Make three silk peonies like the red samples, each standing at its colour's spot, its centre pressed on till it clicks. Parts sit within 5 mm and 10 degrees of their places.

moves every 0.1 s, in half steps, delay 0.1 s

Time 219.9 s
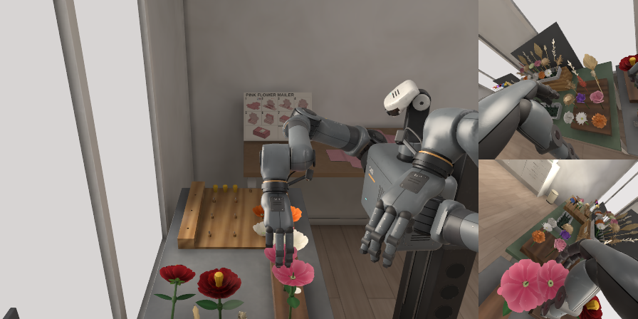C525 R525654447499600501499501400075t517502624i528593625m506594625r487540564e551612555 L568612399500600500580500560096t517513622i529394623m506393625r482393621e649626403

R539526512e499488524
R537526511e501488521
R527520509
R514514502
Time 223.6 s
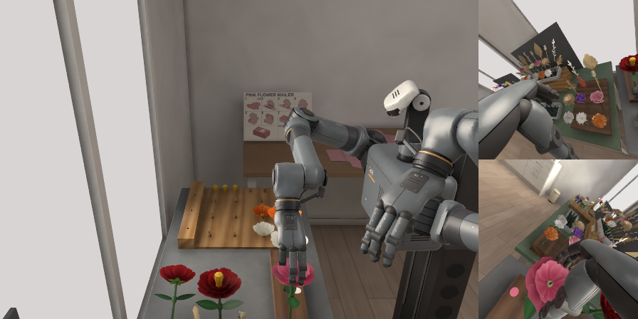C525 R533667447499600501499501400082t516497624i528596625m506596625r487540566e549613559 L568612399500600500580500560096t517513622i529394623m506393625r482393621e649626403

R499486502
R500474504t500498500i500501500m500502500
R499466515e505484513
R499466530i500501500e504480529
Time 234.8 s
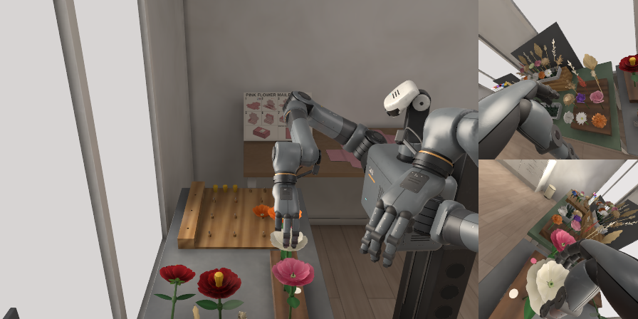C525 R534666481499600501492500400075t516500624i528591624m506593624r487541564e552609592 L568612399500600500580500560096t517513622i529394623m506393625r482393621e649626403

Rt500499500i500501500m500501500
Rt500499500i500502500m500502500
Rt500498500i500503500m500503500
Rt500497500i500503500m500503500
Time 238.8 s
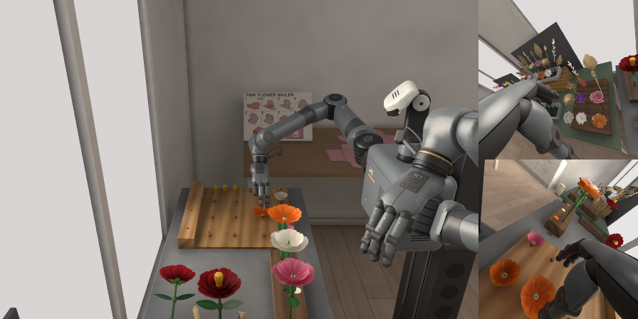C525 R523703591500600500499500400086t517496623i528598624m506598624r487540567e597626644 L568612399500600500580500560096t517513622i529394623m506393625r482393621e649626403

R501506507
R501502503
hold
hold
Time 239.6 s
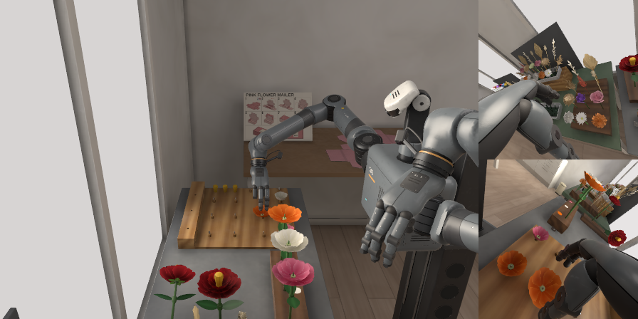C525 R523708593501600500499500400086t517496623i528598624m506598624r487540567e596627644 L568612399500600500580500560096t517513622i529394623m506393625r482393621e649626403

R500534500e486504498
R500530500t500504500i500496500m500497500e492502498
R500526500t500506500i499494500m500494500
R500514500t500506500i499494500
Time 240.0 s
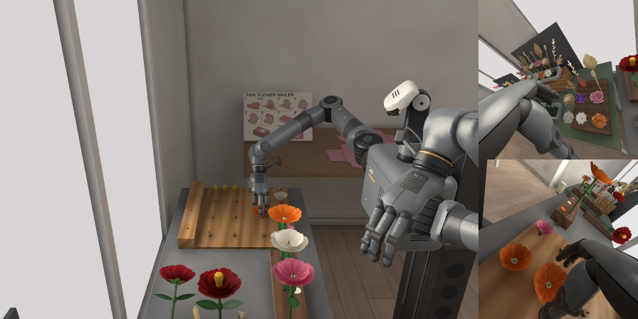C525 R523714593500600500499500400082t517498623i528596624m506596624r487540567e594628643 L568612399500600500580500560096t517513622i529394623m506393625r482393621e649626403

R500508500t500506500i499494500m500494500
Rt500504501i500498501m500499501
Rr500500498
hold
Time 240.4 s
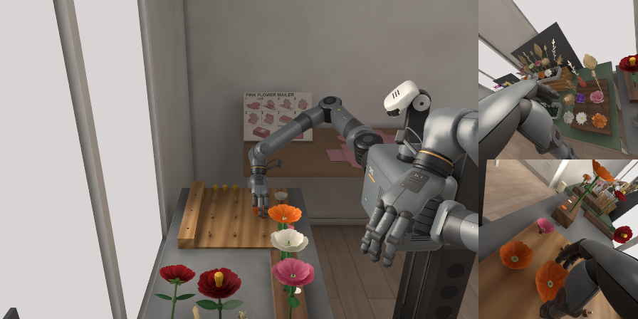C525 R523715593500600500499500400075t517501623i528592625m506593625r487540567e593628643 L568612399500600500580500560096t517513622i529394623m506393625r482393621e649626403

Ri500499500m500499500r500500497
hold
hold
R500488500
R500474500
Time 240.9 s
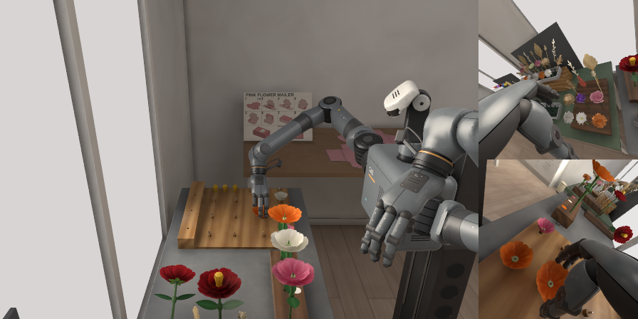C525 R523715593500600500499500400075t517501624i528592625m506593625r487540564e593628643 L568612399500600500580500560096t517513622i529394623m506393625r482393621e649626403

R501460498
R500452491
R501446470
R500440449
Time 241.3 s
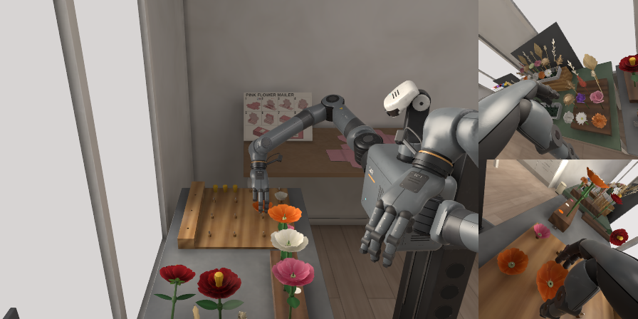C525 R523708592500600500499500400075t517501624i528593625m506593625r487540563e596626643 L568612399500600500580500560096t517513622i529394623m506393625r482393621e649626403

R501432434
R501426425500502500500
R502424421
R502424421500504500500
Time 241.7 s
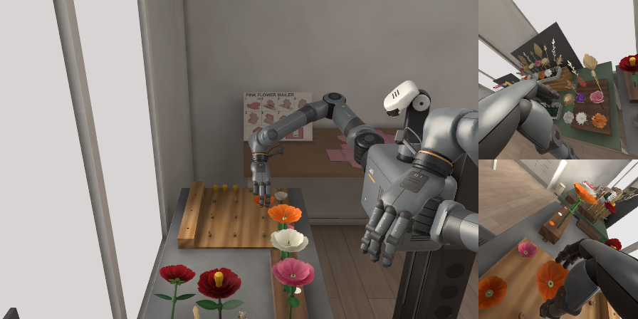C525 R523691577500600501498501400075t517501624i528593625m506593625r487540563e595623642 L568612399500600500580500560096t517513622i529394623m506393625r482393621e649626403

R502424421
R502422421498502499500
R501422420497502501500e468480483
R501422420e464476478
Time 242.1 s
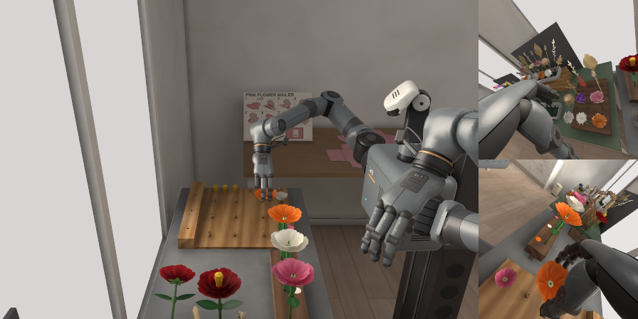C525 R524675560500600501496501400075t517501624i528593625m506593625r487540563e588620639 L568612399500600500580500560096t517513622i529394623m506393625r482393621e649626403

R502428417500502500500e458478473
R502434412500504500500e451480468
R502446408498504499500e448480461
R502456403e445478453
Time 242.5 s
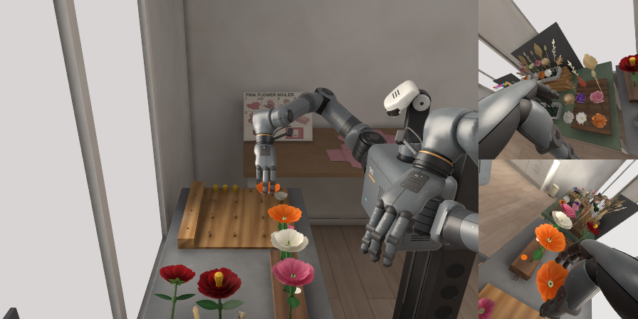C525 R524660541500600501494501400075t517501624i528593625m506593625r487540563e578615632 L568612399500600500580500560096t517513622i529394623m506393625r482393621e649626403

R501470405500502500500e446480450
R502480412499502502500e453482451
R502488428
R502492445
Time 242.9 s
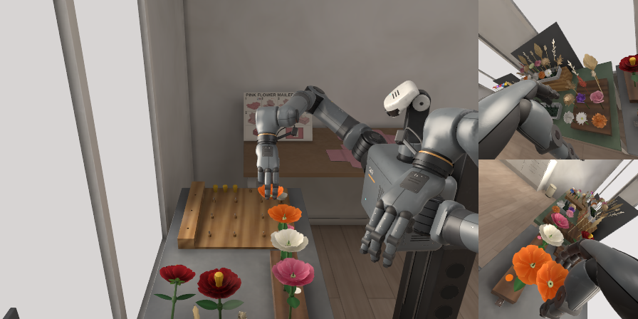C525 R524654524500600501493501400075t517501624i528593625m506593625r487540563e569612623 L568612399500600500580500560096t517513622i529394623m506393625r482393621e649626403

R500496462
R501498479
R500498491
hold
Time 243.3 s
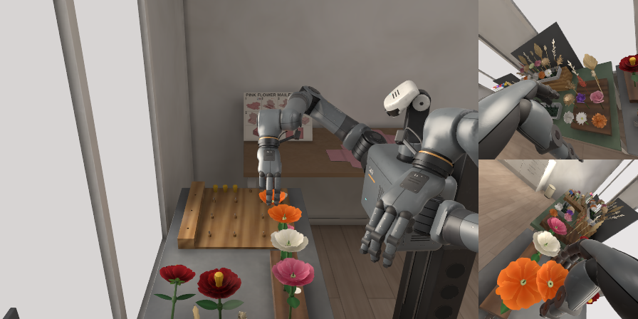C525 R525653515500600501492501400075t517501624i528593625m506593625r487540563e565611618 L568612399500600500580500560096t517513622i529394623m506393625r482393621e649626403

R500500500
hold
R502502501
R510506503
R522512504
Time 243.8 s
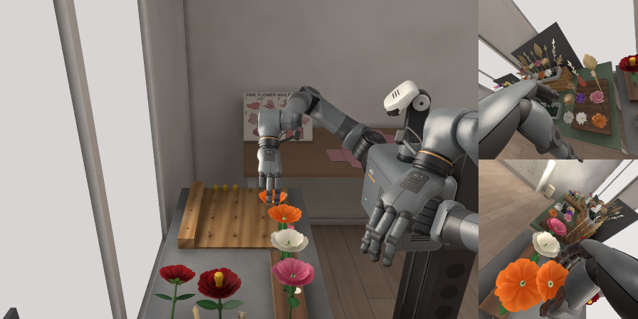C525 R525653514499600501492501400075t517501624i528593625m506593625r487540563e564611617 L568612399500600500580500560096t517513622i529394623m506393625r482393621e649626403

R537520507
R542526509
R540526508e520498518
R531522506e514496511
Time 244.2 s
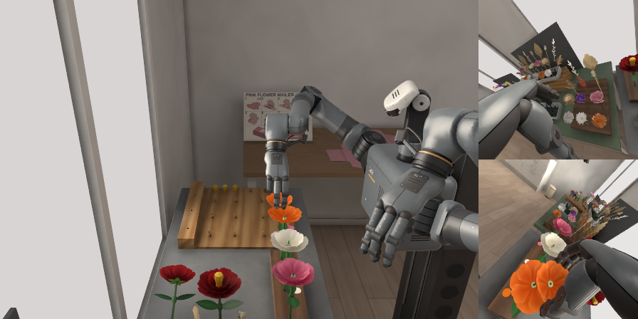C525 R533658516499600501492501400075t517501624i528593625m506593625r487540563e568611622 L568612399500600500580500560096t517513622i529394623m506393625r482393621e649626403

R518516500
R505512498
R500510496
R497508496
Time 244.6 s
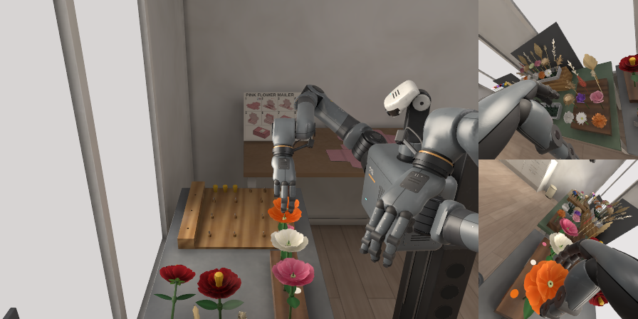C525 R536661516499600501492501400075t517501624i528593625m506593625r487540563e569611622 L568612399500600500580500560096t517513622i529394623m506393625r482393621e649626403

R497506496
R496504498
R498504499
R499504497
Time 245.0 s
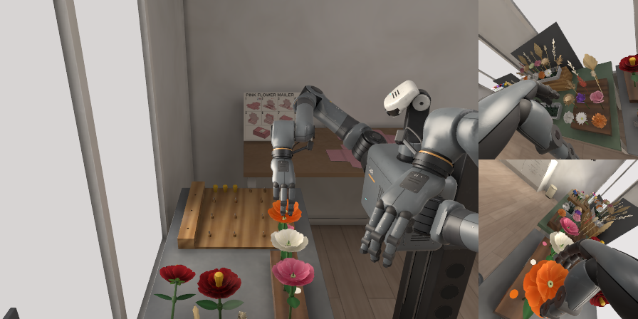C525 R535662515499600501492501400075t517501624i528593625m506593625r487540563e568612622 L568612399500600500580500560096t517513622i529394623m506393625r482393621e649626403

R499506497
R496506498
R498506499
R499506497
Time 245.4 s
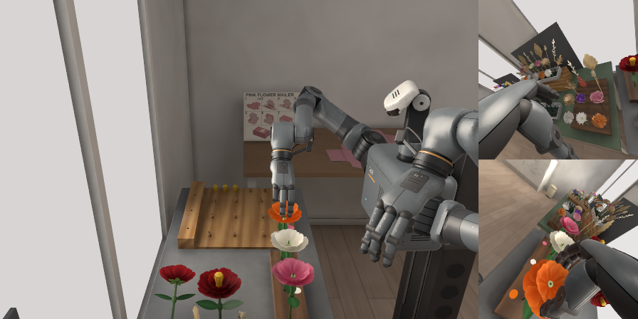C525 R535664515499600501492501400075t517501624i528593625m506593625r487540563e567612622 L568612399500600500580500560096t517513622i529394623m506393625r482393621e649626403

R499506497
R498506499
hold
R500502500
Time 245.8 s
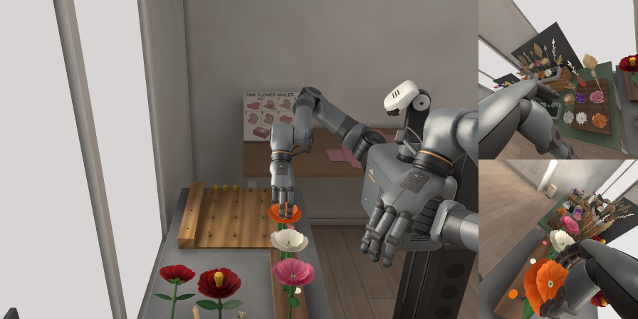C525 R534665514499600501492501400075t517501624i528593625m506593625r487540563e567612621 L568612399500600500580500560096t517513622i529394623m506393625r482393621e649626403

hold
hold
R500504500
R499506502
R499508502
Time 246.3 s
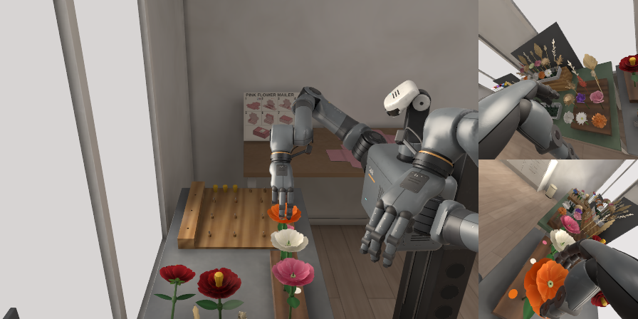C525 R534665514499600501492501400075t517501624i528593625m506593625r487540563e567613621 L568612399500600500580500560096t517513622i529394623m506393625r482393621e649626403

R499506502t500502500
Rt500501500m500499500
Rt500499500i500501500m500501500
Rt500499500i500502500m500502500
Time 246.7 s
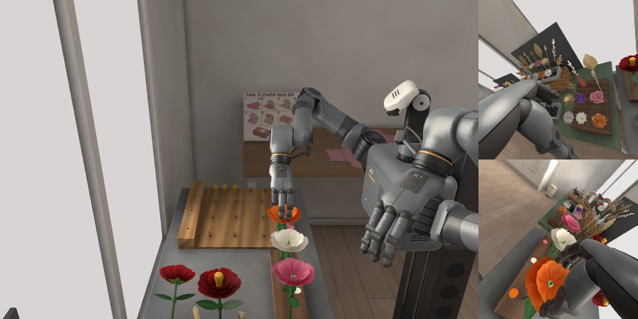C525 R534667514499600501492501400075t517501624i528593625m506593625r487540563e567613621 L568612399500600500580500560096t517513622i529394623m506393625r482393621e649626403

Rt500498500i500503500m500503500
hold
Rt500498500r500500501
Ri500501500r500500502
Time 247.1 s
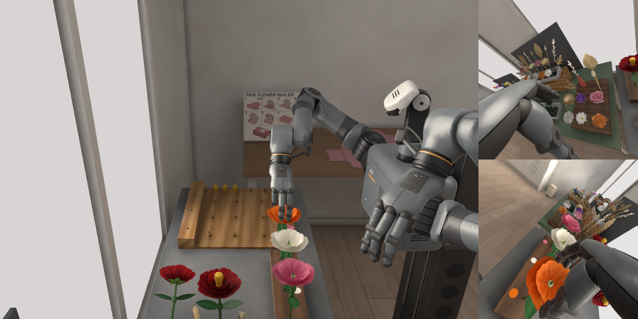C525 R534667514499600501492501400080t517499624i528595625m506596625r487540563e567613621 L568612399500600500580500560096t517513622i529394623m506393625r482393621e649626403

Rt500499500r500500503
Rt500499500
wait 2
R500488500
R501476503t500502500i500498500m500498500
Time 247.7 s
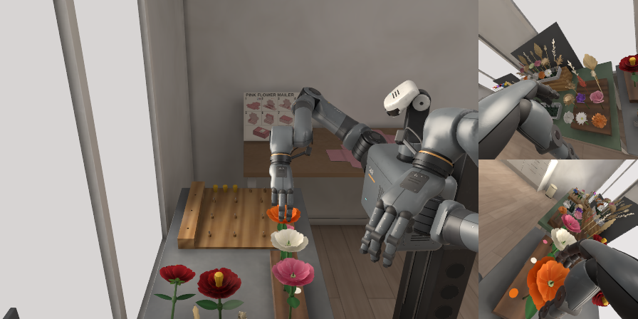C525 R534667515499600501492501400082t517497624i528596625m506596625r487540566e567613621 L568612399500600500580500560096t517513622i529394623m506393625r482393621e649626403

R504466511500496500500t500508500i499492500m500492500
R508464526500494500500t500501500i500499500m500499500
R512476554500490500500t500502500i500499500m500499500r500500499e537500533
R516492581500486500500t500502500i500497500m500497500r500500501e554508548
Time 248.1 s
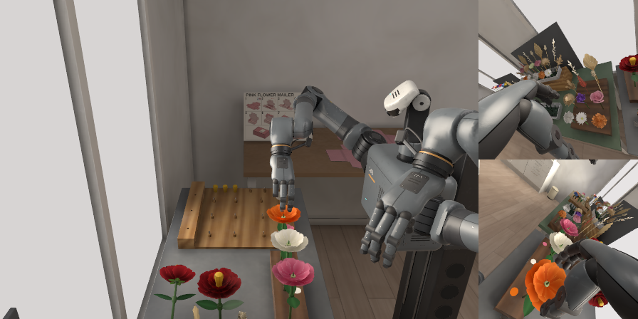C525 R535660518499600501495501400074t517501624i528592625m506592625r487540566e569612623 L568612399500600500580500560096t517513622i529394623m506393625r482393621e649626403

R518504595500482500500i500496500e563516553
R519514603501480498500t500503500i500496500m500495500r500500501e567520550
R518536595501476498500t500503500i500496500m500496500e562520541
R516560581501476498500t500503500
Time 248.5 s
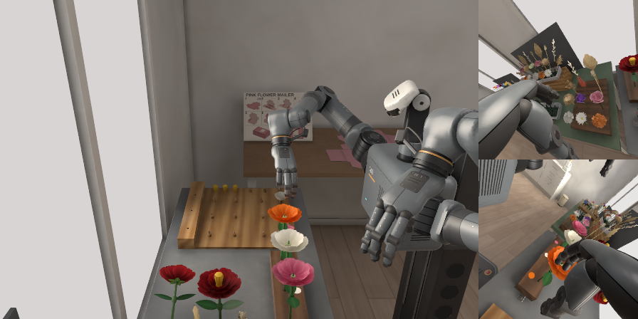C525 R539661539499600500509500400068t517504624i527589625m506588625r487540567e582615634 L568612399500600500580500560096t517513622i529394623m506393625r482393621e649626403

R512582563501478498500t500499500i500501500m500499500
R510594549503480499500t500502500i500499500m500498500r500500498
R507598541503480499500t500501500m500500499r500500499
R509598537502480501500i500499500m500499500
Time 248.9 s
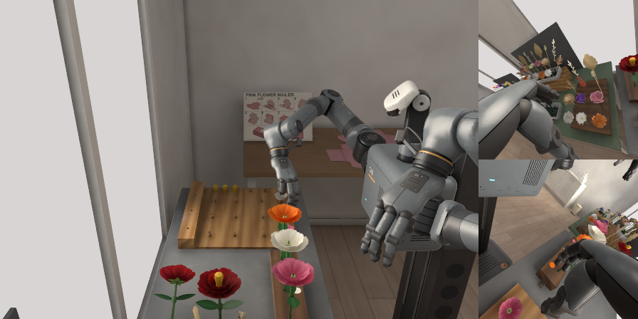C525 R542679552500600500525500403064t517505624i527587625m506586625r487540566e590620640 L568612399500600500580500560096t517513622i529394623m506393625r482393621e649626403

R509590533500484500500t500502500i500499500r500500499
R506578529500488500500t500500499r500500501
R504566524500490500500t500502500i500499500m500499500r500500499
R504550520t500501500i500500499m500501500r500500501
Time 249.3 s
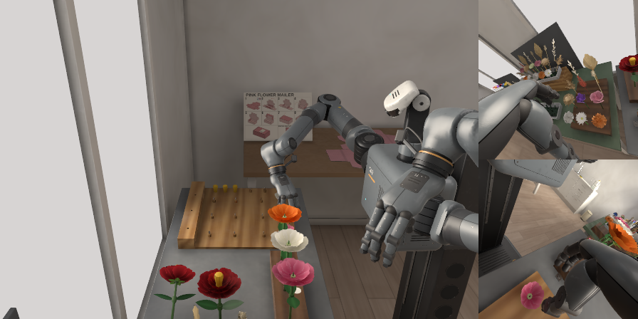C525 R543698558500600500536500407062t517507624i527586625m506585625r487540566e590625641 L568612399500600500580500560096t517513622i529394623m506393625r482393621e649626403

R503534512i500501500
R501520507502500501500i500501500e498498499
R501508503
Rt500499500
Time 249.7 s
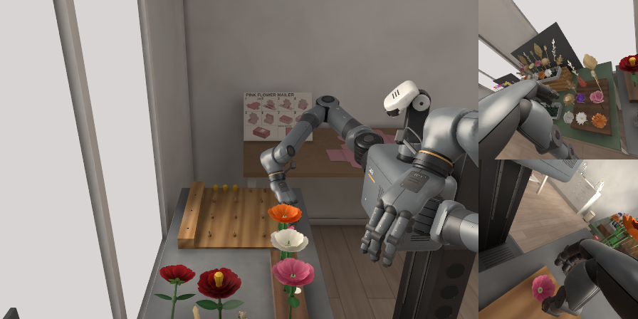C525 R544704561500600500538500407062t517508624i527586625m506586625r487540566e589627641 L568612399500600500580500560096t517513622i529394623m506393625r482393621e649626403

hold
hold
R499508502
R499518502
R500528500
